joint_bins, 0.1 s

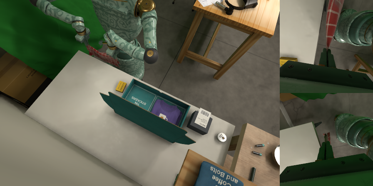R joints 102 41 -110 138 105 -92 37, 328 -145 859, -1 -1 -100, -100 2 1, 2. L joints 87 36 -94 135 109 -109 44, 331 114 861, 0 0 -100, -100 0 0, 2. Torso joints 265. Base. Camera 895 596 1864, -36 -16 -92, -46 89 2

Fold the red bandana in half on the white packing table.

128 128 128 128 128 128 128 0 128 128 128 128 128 128 128 0 128 128 128 128
